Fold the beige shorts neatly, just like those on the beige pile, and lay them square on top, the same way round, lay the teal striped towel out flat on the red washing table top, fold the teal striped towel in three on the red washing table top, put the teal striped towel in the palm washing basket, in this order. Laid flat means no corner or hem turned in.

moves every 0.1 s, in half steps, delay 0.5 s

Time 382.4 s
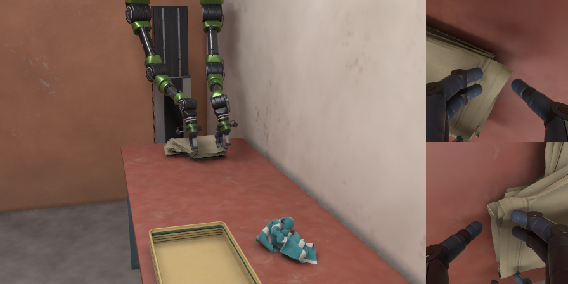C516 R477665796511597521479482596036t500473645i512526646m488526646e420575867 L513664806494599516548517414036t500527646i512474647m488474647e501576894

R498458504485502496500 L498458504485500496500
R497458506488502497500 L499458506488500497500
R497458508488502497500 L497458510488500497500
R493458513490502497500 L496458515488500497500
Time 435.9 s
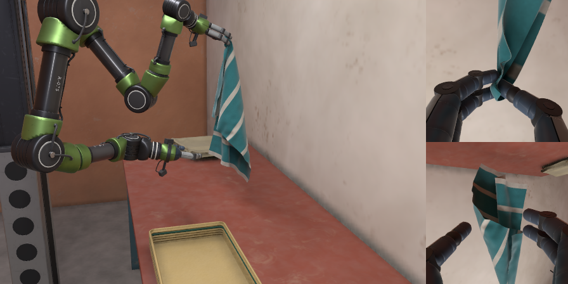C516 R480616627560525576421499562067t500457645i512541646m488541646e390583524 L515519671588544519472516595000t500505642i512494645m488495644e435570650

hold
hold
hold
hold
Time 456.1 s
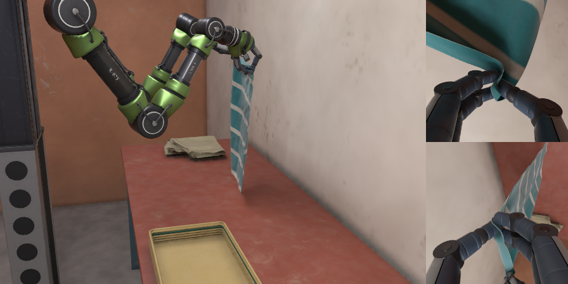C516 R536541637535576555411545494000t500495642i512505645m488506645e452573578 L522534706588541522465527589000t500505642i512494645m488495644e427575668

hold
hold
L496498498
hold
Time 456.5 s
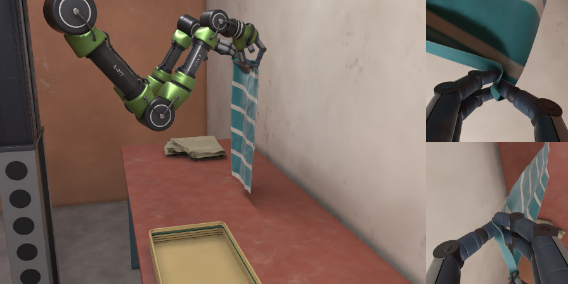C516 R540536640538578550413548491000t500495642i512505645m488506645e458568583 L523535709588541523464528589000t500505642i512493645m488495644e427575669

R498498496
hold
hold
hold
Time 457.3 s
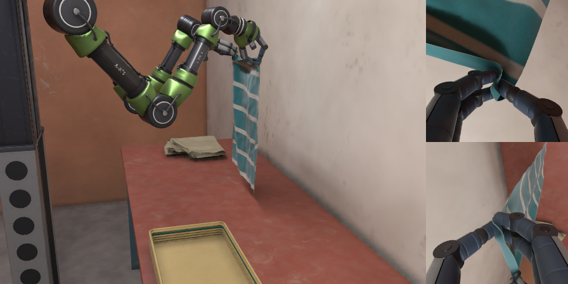C516 R541535641538578549413548491000t500495642i512505645m488506645e458567584 L523535710588541523464528589000t500505642i512493645m488495644e427575670

hold
hold
hold
hold
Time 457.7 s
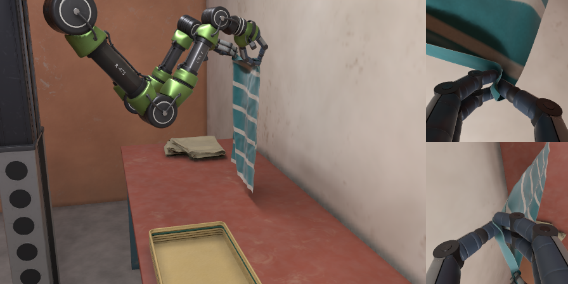C516 R541535641538578549413548491000t500495642i512505645m488506645e458567584 L523535710588541523464528589000t500505642i512493645m488495644e427575670

hold
hold
hold
hold
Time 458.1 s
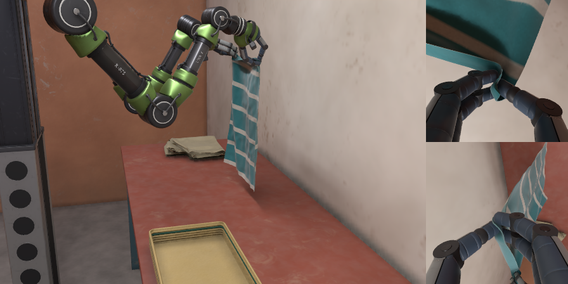C516 R541535641538578549413548491000t500495642i512505645m488506645e458567584 L523535710588541523464528589000t500505642i512493645m488495644e427575670

hold
hold
hold
hold
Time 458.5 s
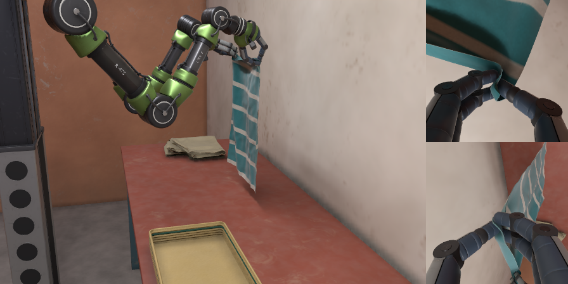C516 R541535641538578549413548491000t500495642i512505645m488506645e458567584 L523535710588541523464528589000t500505642i512493645m488495644e427575670

hold
hold
hold
hold
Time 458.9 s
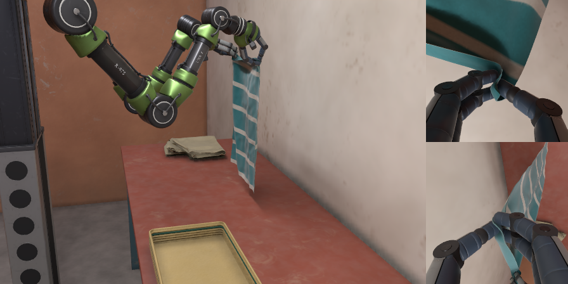C516 R541535641538578549413548491000t500495642i512505645m488506645e458567584 L523535710588541523464528589000t500505642i512493645m488495644e427575670

hold
hold
hold
hold
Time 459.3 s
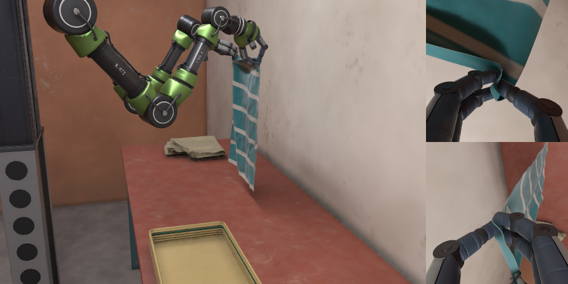C516 R541535641538578549413548491000t500495642i512505645m488506645e458567584 L523535710588541523464528589000t500505642i512493645m488495644e427575670

hold
hold
hold
hold
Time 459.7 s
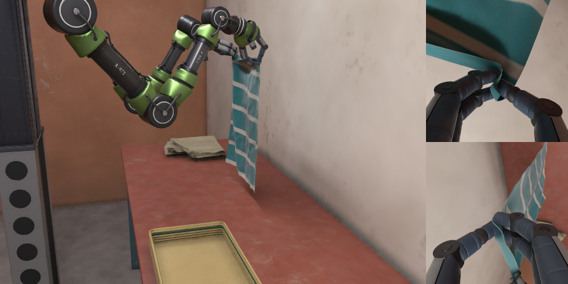C516 R541535641538578549413548491000t500495642i512505645m488506645e458567584 L523535710588541523464528589000t500505642i512493645m488495644e427575670

hold
hold
hold
hold
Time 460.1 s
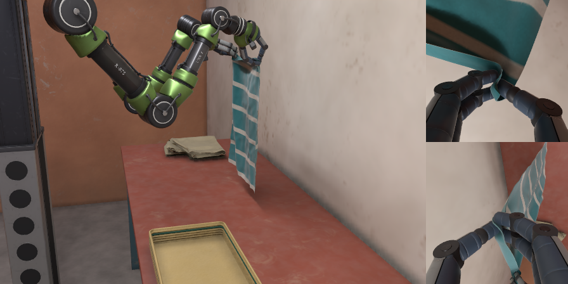C516 R541535641538578549413548491000t500495642i512505645m488506645e458567584 L523535710588541523464528589000t500505642i512493645m488495644e427575670

hold
R506500499 L506500501498498500500
R516502500500502498500 L517502504
R525504503 L525504505
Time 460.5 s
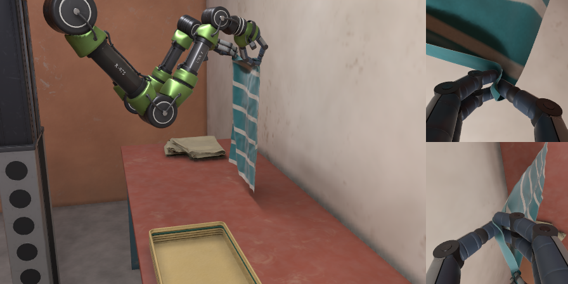C516 R541535641538578549413548491000t500495642i512505645m488506645e458567584 L523535710588541523464528589000t500505642i512493645m488495644e427575670

R531504505498502498500 L531504507498500502500
R537504508498504500500 L535504508496498502500
R541504507 L539504510
R543506509500504498500 L544506511496498502500
R545508509500504498500 L548506511496498502500
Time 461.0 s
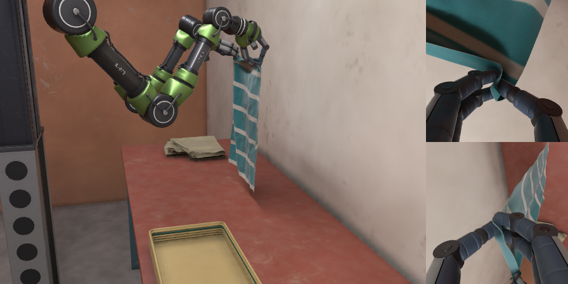C516 R543536641539578549413549491000t500495642i512505645m488506645e459567584 L525536710588541523463529588000t500505642i512493645m488495644e428575670

R549506511500504498500 L550506512496498502500
R552508512500504498500 L552506512496498502500
R554508512500504498500 L552506512496498502500
R554508512498504498500 L554506512494498503500
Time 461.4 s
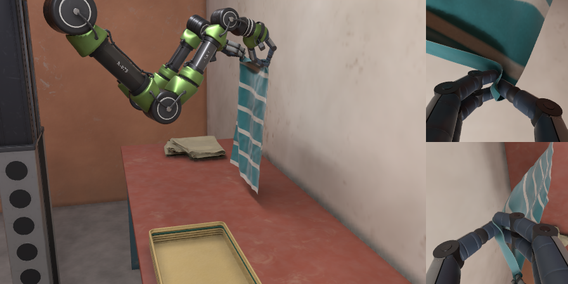C516 R551537643540579547413548492000t500495642i512505645m488506645e462564585 L533537712587543523462530587000t500505642i512493645m488495644e433571671

R554506512498504498500 L552508512
R554506512500506498500 L552506512496498500500
R552506512500506498500 L550506512496498502500
R549508511 L549506511494498503500
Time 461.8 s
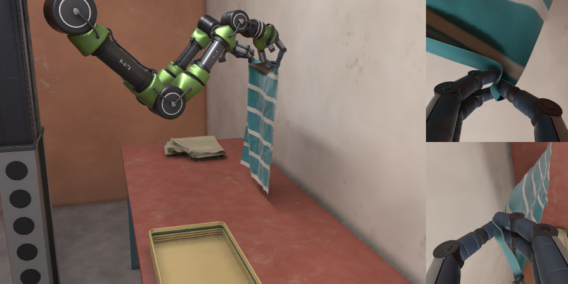C516 R559538646541579545413549494000t500495642i512505645m488506645e465561586 L541539715586545523461532586000t500505642i512493645m488495644e437568672

R546506511500504498500 L546506511m500512495
R543506509 L543504509496498500500
R539504508498504498500 L539504508496498502500
R535504506 L535504506t500485493
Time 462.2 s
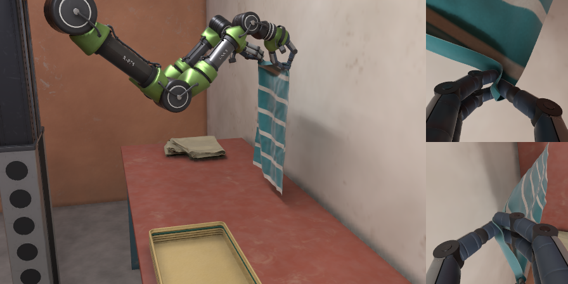C516 R571540649543579543413549496000t500495642i512505645m488506645e470555589 L553541718585547522459534585000t500505642i512493645m488495644e445561674

R529504507 L529502507t500485492
R523502503500502498500 L523502505498498500500
R512500501 Li500514493m500513494
R504498500 L504498500
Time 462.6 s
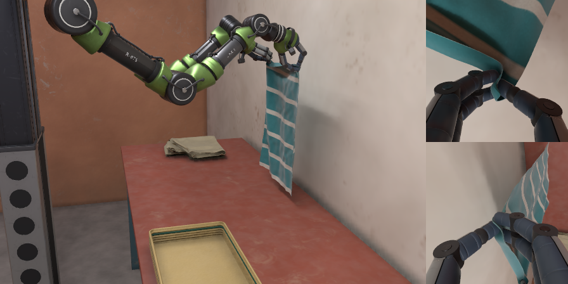C516 R579542651544580541413550497000t500496642i512505645m488506645e474550590 L561542720584549522457536583000t500505642i512494645m488495644e450555676

hold
hold
hold
hold
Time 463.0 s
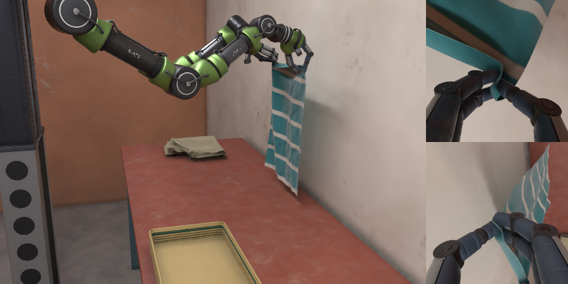C516 R584543652545580540414550498000t500496642i512505645m488506645e476546591 L566543721584550522456537582000t500505642i512493645m488495644e453551676

hold
R498498496 L498496496
R497498494
hold
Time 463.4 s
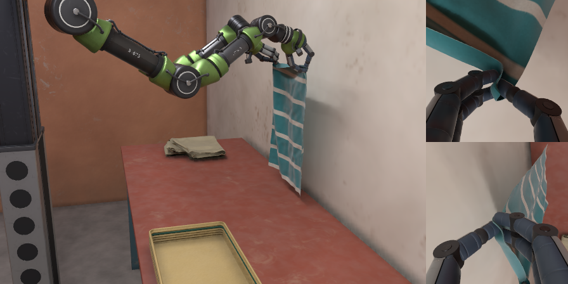C516 R585543652545579540414550498000t500496642i512505645m488506645e476546591 L566543721584550522456537582000t500505642i512493645m488495644e453550677

hold
hold
hold
hold
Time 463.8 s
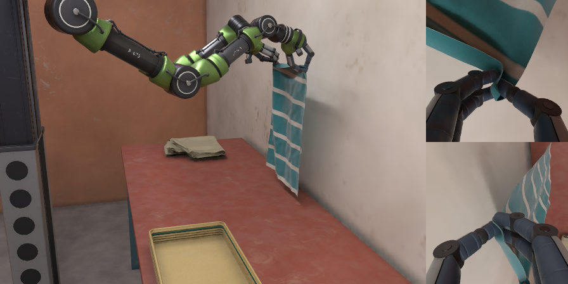C516 R585543652545579540414550498000t500496642i512505645m488506645e476546591 L566543721584550522456537582000t500505642i512493645m488495644e453550677

hold
hold
hold
hold
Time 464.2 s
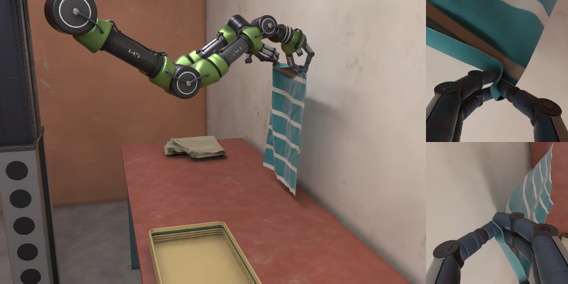C516 R585543652545579540414550498000t500496642i512505645m488506645e476546591 L566543721584550522456537582000t500505642i512493645m488495644e453550676

hold
hold
hold
hold
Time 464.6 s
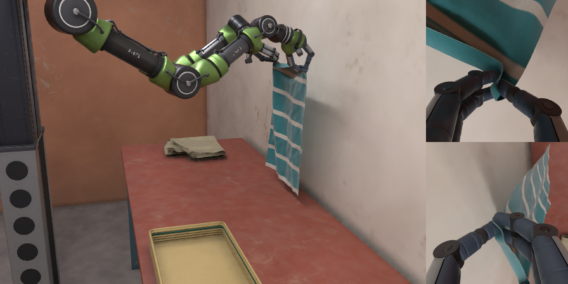C516 R585543652545579540414550498000t500496642i512505645m488506645e476546591 L566543721584550522456537582000t500505642i512493645m488495644e453550676

hold
R496508496 L496510498
R496520496500502500500 L494522497498500500500
R494534497 L494534497496498500500
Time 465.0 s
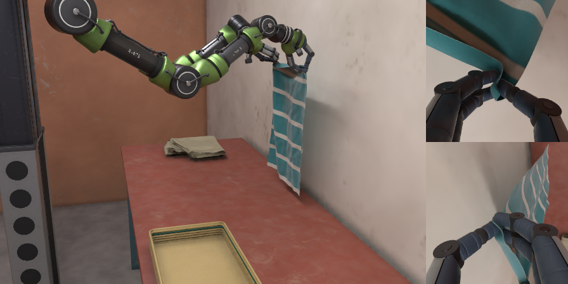C516 R585543652545579540414550498000t500496642i512505645m488506645e476546591 L566543721584550522456537582000t500505642i512493645m488495644e453550676

R492538497500504502500 L492536497496498500500
R487542495500504502500 L488540497496498502500
R483542494500506500500 L483542494496498502500
R473544491500506500500 L473542491494496501500
